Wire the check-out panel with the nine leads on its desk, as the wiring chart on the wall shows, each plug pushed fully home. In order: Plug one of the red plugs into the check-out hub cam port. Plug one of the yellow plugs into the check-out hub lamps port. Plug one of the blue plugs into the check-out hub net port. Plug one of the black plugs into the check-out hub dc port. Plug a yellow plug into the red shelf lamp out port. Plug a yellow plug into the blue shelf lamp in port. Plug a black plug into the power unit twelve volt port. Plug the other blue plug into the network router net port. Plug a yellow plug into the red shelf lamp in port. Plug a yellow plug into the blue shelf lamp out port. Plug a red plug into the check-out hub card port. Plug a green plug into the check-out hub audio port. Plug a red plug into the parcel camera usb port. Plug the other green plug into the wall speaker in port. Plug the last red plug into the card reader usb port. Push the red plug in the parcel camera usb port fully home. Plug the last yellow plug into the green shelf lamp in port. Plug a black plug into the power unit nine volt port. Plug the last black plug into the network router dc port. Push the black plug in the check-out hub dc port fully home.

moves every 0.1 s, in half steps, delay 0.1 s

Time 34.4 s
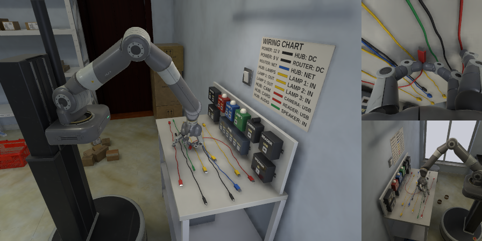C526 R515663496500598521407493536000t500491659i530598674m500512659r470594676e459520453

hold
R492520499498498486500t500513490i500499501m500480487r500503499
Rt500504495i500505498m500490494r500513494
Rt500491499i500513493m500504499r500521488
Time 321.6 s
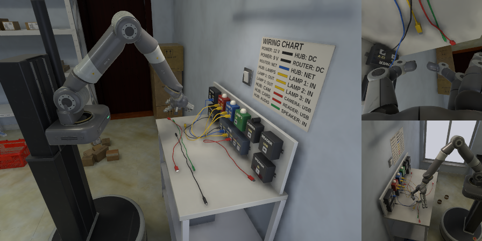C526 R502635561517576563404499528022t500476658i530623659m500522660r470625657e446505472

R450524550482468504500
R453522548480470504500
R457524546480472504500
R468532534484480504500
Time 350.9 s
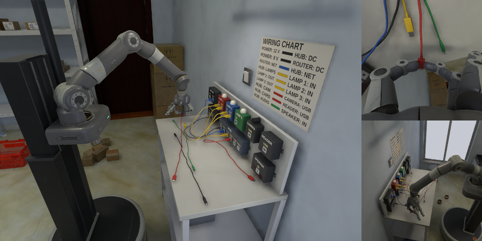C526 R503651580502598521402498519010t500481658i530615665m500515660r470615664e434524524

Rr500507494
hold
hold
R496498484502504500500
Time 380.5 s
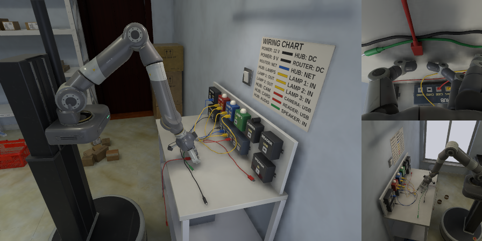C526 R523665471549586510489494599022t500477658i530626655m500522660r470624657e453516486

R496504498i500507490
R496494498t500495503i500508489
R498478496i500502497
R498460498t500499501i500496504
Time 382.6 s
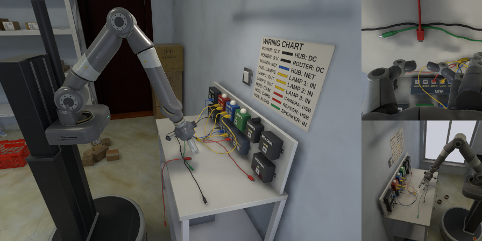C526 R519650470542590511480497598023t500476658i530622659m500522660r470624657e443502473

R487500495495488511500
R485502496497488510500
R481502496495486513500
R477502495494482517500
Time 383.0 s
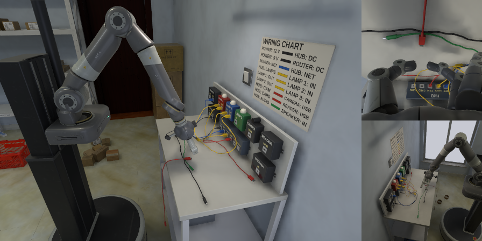C526 R516650469535593512473498596023t500476658i530622659m500522660r470624657e442501471

R475502495494482517500
R481500494494486515500
R487498495495490511500
R490500499497492508500
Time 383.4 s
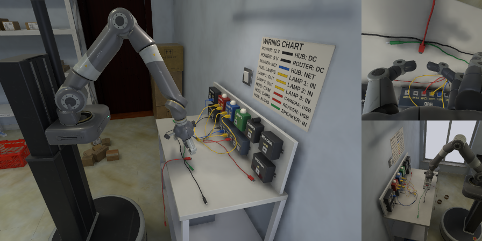C526 R511650468522597511460498592023t500476658i530622659m500522660r470624657e442502479

R494502499
R498502498498498502500
hold
hold
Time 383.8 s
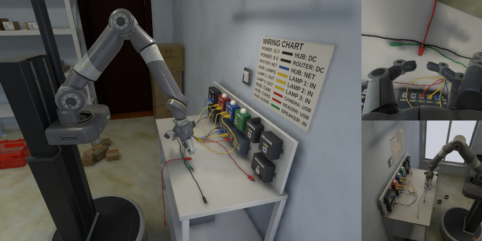C526 R510650468518598510457498590023t500476658i530622659m500522660r470624657e442503481

R500512500
R498528500500502500500
R498544500500504500500
R498552500500504500500
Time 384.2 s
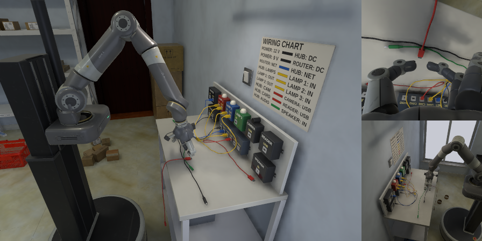C526 R510655468518598510459498591023t500476658i530622659m500522660r470624657e444505481

R498546498
R498536498
R500526500
R500520500
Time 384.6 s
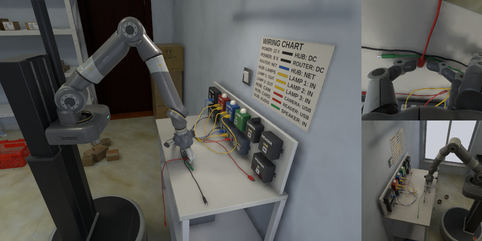C526 R509664467518598510460498592023t500476658i530622659m500522660r470624657e450510479

R500512500
R498510500i500502498
hold
Rt500500501i500502498
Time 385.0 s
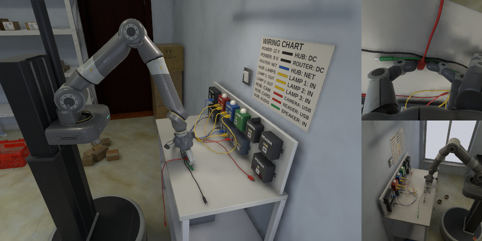C526 R509666467518598510460498592022t500476657i530623658m500522660r470624657e452512478

Ri500503497
hold
Rt500503501i500502498m500496500
Rt500504501m500495500
hold
Rt500503501i500501499m500496501
Rt500498501m500500501
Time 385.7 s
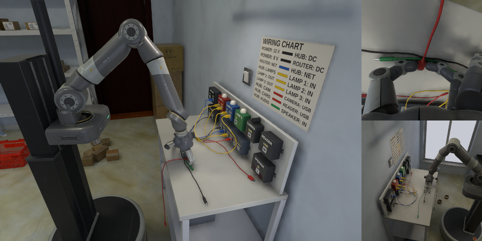C526 R509666467518598510460498592016t500479657i530624658m500518659r470624657e452512478

Rt500503498i500499501m500492496r500497503
Rt500509495i500496504m500483490r500493506
Rt500513493i500492507m500478487r500493506
R498504502i500490508m500481489r500492506
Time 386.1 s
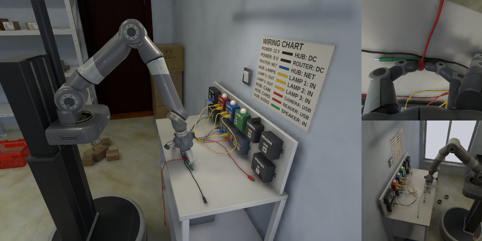C526 R509666467518598510460498592012t500480656i530624658m500515658r470622659e452512478

R500496502t500514494m500480489r500492506
R500488500m500479489r500492506
R500476498t500514493i500492506r500492505
R500466500i500492506m500478487r500492505
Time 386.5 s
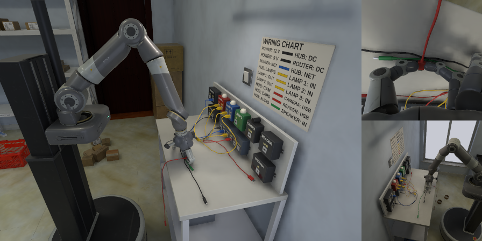C526 R509665468517598511460497592011t500481657i530618663m500515659r470612667e451511478

R500456500t500511494i500492505m500482490r500492505
R500452500t500507497i500492505m500488494r500492505
R502458500t500506497i500492505m500489495r500493504
R502470500t500508496i500492505m500487493r500497501
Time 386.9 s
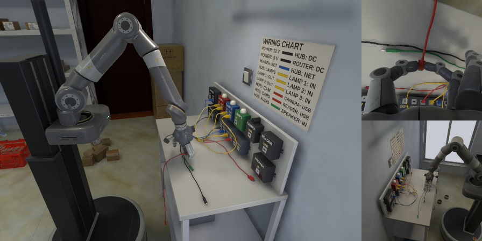C526 R509656467518598510460498591011t500481657i530608670m500515659r470603673e445506481

R500486500t500508496i500492505m500488494r500499500
Rt500506497i500495503m500490495r500499500
Rr500497501
hold
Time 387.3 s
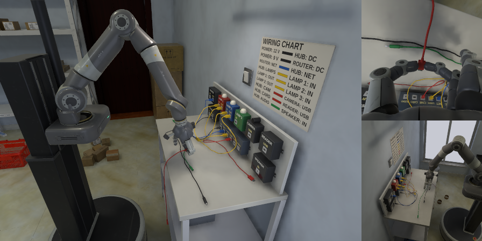C526 R509652467518598510460498592011t500481657i530599675m500515659r470599675e443504482

Ri500500499r500497501
hold
Ri500499500
Ri500496501
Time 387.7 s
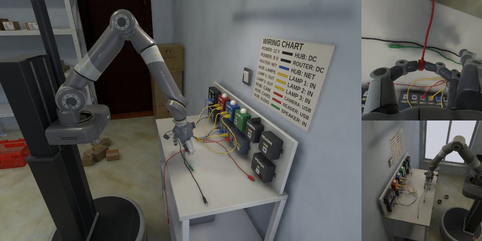C526 R509652467518598510460498592011t500481657i530598675m500515659r470595676e443504482

hold
hold
hold
hold
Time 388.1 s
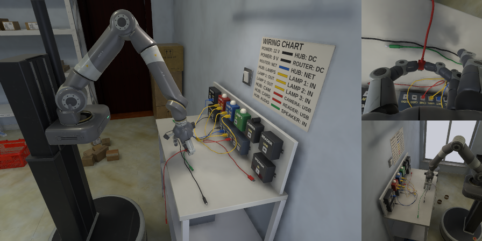C526 R509652467518598510460498592011t500481657i530594676m500515659r470595676e443504482

hold
hold
R508490503500502500500
R521480506500506500500
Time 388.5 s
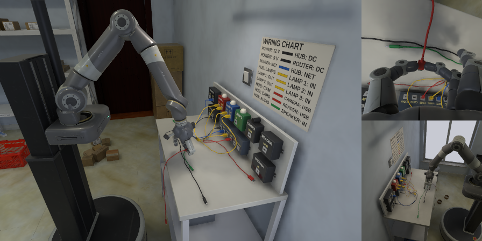C526 R509652467518598510460498592011t500481657i530594676m500515659r470595676e443504482

R537474510500510500500
R554478512500512500500
R572500515500516500500e527534523
R577528517500518500500t500508496m500488494
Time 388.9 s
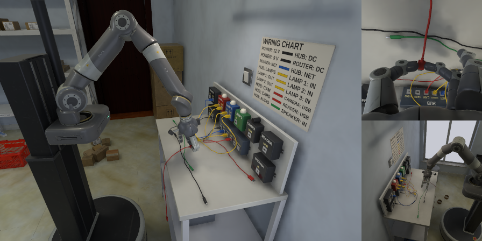C526 R517647469519598509466498594011t500481657i530594676m500515659r470595676e443505486

R564554512500514500500t500509495m500486493
R543568509500510500500t500511494m500484491
R521564506500506498500t500512493m500482490
R506550503t500514492m500479488
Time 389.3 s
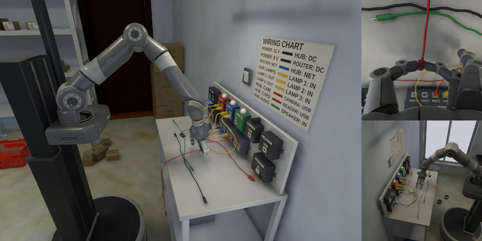C526 R531657472519598507477498597011t500481657i530594676m500515659r470595676e453518491

R500534500m500478487
R498534500t500512493i500496502m500480488
Rt500513492i500496503m500478486
R497524506i500496503
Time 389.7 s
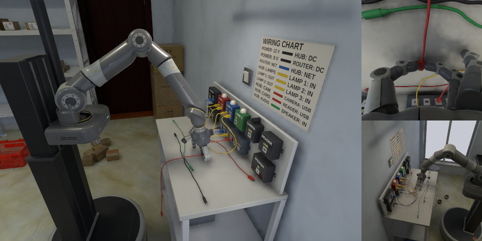C526 R532663471518598510478495597011t500481657i530601672m500515659r470595676e457523488

hold
Ri500493504
hold
Rt500507497i500496502m500488494
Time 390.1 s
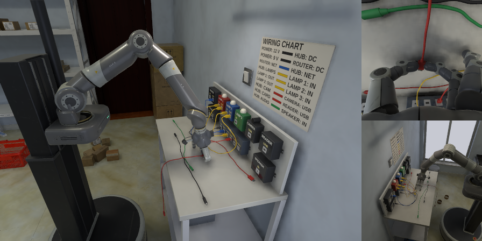C526 R532664471518598511477493597011t500481657i530603672m500515659r470595676e458523486

Rt500500501i500500501m500499500
Rt500498500i500501500m500501500
Rt500497499i500498501m500503500
Rt500496499m500503499
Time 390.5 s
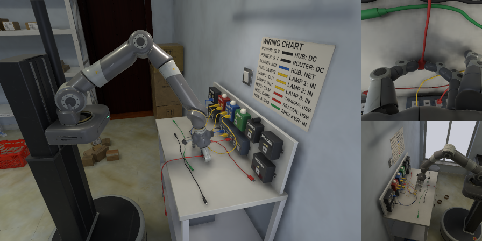C526 R532665472518598511477493597013t500480658i530608669m500516660r470595676e458523487

Rm500503499
Rt500498500i500493504
hold
R494514503491500493500i500492505
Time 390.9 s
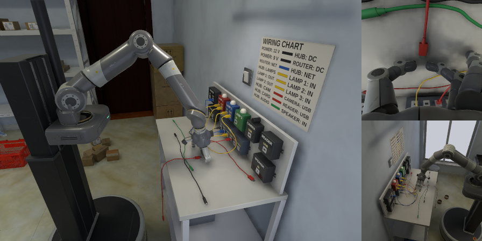C526 R532665472518598510477494597020t500476657i530609668m500519659r470595676e458523487

R492514503493500491500i500491505
R490514503494502487500i500490506
R490514503494500485500i500489506
R488514501494500485500i500489506
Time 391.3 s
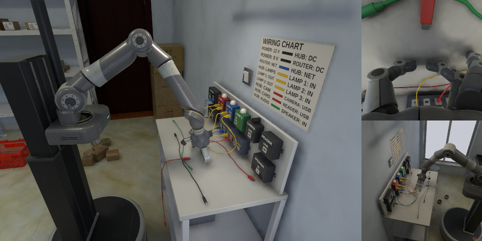C526 R532665472522597512478493597021t500476657i530608668m500520659r470595676e457521484

R488514501494500485500i500488507
R488514501494498483500i500488507
R488514501492498483500i500487507
R484516502490498487500i500486508e499490444
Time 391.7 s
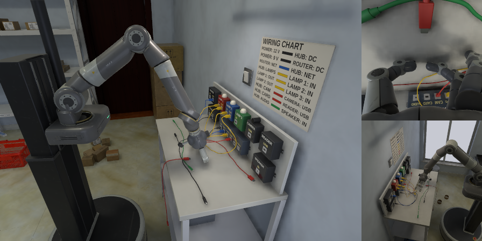C526 R531664472532594515479491597021t500476657i530608669m500520659r470595676e457517474

R482516504491496489500i500485509e500496480
R492514503490494487500i500483509
R502512498490498485500
R503510496486496484500i500480511
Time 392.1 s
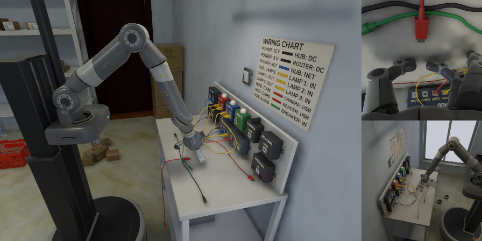C526 R527665472538591519479488597021t500476657i530610668m500520659r470595676e456515462

R504510498486496484500i500479511
R502512496488498485500i500477512
R501516494i500476512
R499520494487502494500i500475513
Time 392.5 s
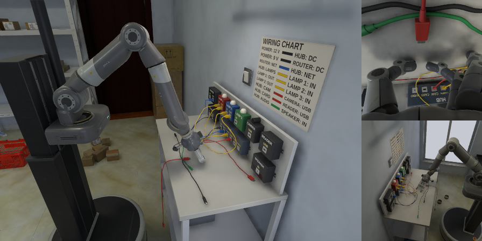C526 R528664472545587520477489597020t500476657i530610668m500520659r470595676e456515469

Ri500474513
Ri500472514
R502520496i500471514
Ri500469515
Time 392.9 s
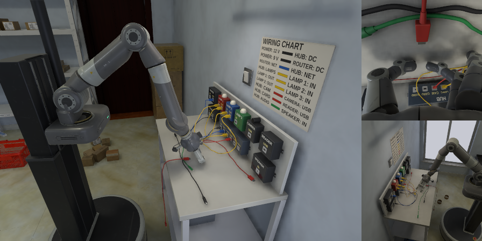C526 R528664472546586521478489597020t500476657i530611667m500520659r470595676e456515470

Ri500468515
R502518496i500466515
R502508496i500465516
R502496496i500463516
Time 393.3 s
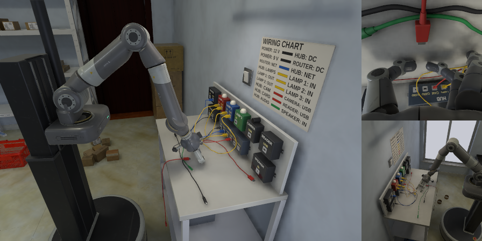C526 R528664472546586521478488597020t500476657i530610668m500520659r470595676e456515470

R501480494i500463515
R501468494i500467512
R502462496i500474508
R502456498i500484504
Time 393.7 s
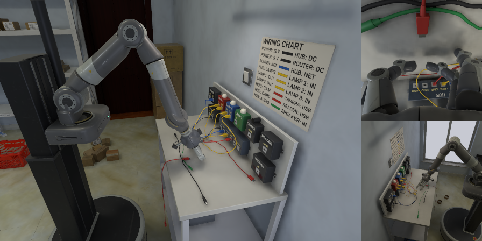C526 R528659472547587518478492597020t500476657i530582681m500520659r470595676e452511470

R500462500i500531488m500501501r500514493
R500474500i500539485m500502501r500520489
R500486500t500499500i500536484r500523486
R500494500t500502497i500528482r500515489
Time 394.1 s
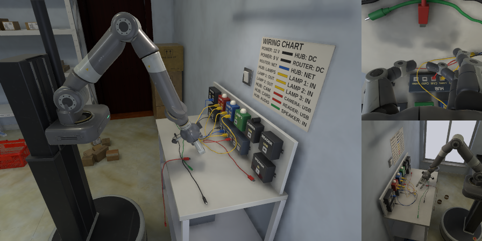C526 R528651471548587515478495597022t500475660i530594677m500520660r470606671e447505470

R500496500i500518488r500510492
Rt500499500i500512491r500505496
Rt500498502i500506495r500503497
Rr500504496
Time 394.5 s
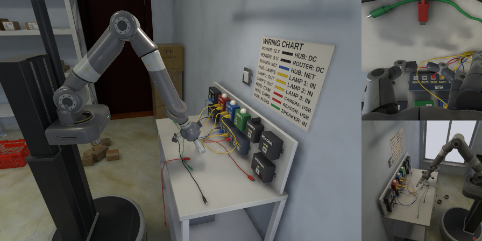C526 R528650472548587515478495597021t500477656i530621660m500521660r470620661e446505470

Rr500503497
R500500498500504500500
R498496498500510500500
R496492500500518500500
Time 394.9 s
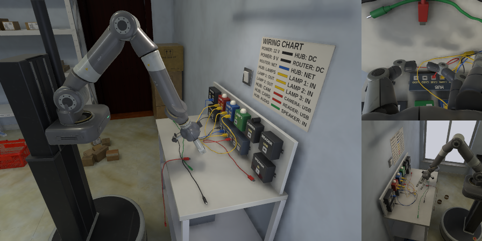C526 R528650471548587515479495598022t500476658i530624657m500521660r470624657e446505470

R496490500500524500500
R496488498500530500500
R494486499498534500500
R494484501498534500500
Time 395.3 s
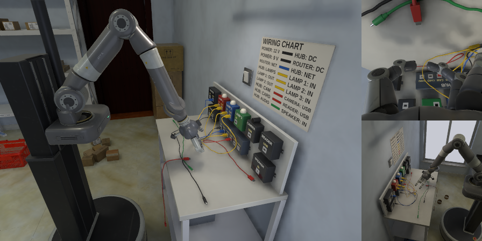C526 R527648471549587508493495600022t500476658i530624657m500521660r470624657e443503476

R494484501500536500500
R496486498500536500500
R496486498498536500500
R494486501498536500500
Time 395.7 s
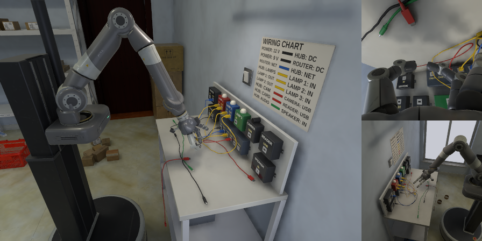C526 R526645470549587493523495597022t500476658i530624657m500521660r470624657e439502486

R494490501498536500500
R494494501498536500500
R494498501498536500500
R494500501498536500500
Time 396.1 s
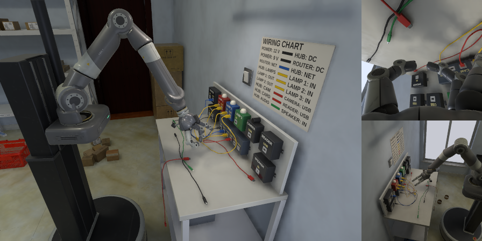C526 R524642470545587479549495587022t500476658i530624657m500521660r470624657e435503496

R494500499498534500500
R494500499500534500500
R494500501500536500500
R494500499498536500500
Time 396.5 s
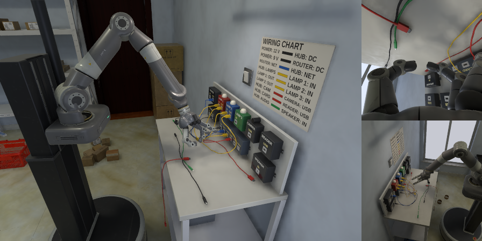C526 R523642470538587468571495571022t500476658i530624657m500522660r470624657e434506503

R496502498498536500500
R496500500500536500500
R494500499500536500500
R494500499500534500500
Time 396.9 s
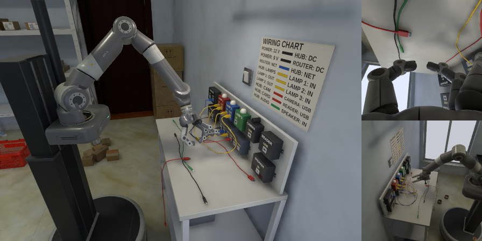C526 R521642470527587458588495548022t500476658i530624657m500522660r470624657e435511509

R494502499500534500500
R496500498498534500500
R496500498498536502500
R496500498500536500500
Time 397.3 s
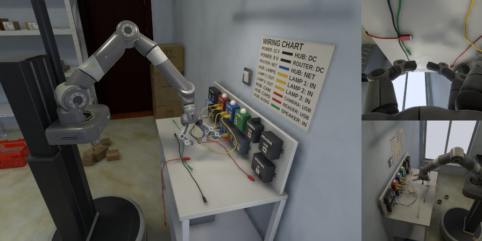C526 R520642469515586452597495523022t500476658i530624657m500522660r470624657e437515512

R494500497500536500500
R494500497500536500500
R496502497500536500500
R496500497500534502500
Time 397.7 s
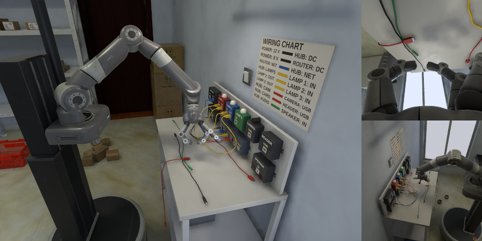C526 R518642469502586450600495495022t500476658i530624657m500522660r470624657e441520513

R494500497500534502500
R496500497500536500500
R496500497500536500500e520526500
R496500497500536500500
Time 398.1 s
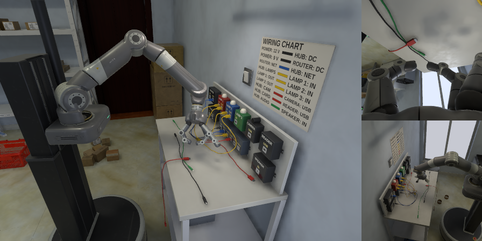C526 R516642468488586451595495468022t500476658i530624657m500522660r470624657e445525513

R494500499500536500500
R494500497500534500500
R494502497502534502500
R494500499502536500500
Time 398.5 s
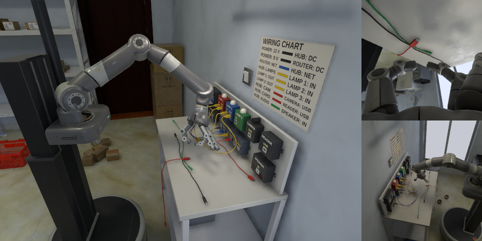C526 R515642468475586456582495443022t500476658i530624657m500522660r470624657e450530511

R494500497500536500500
R494500499500536502500
R496500498500536500500
R494500497500536500500
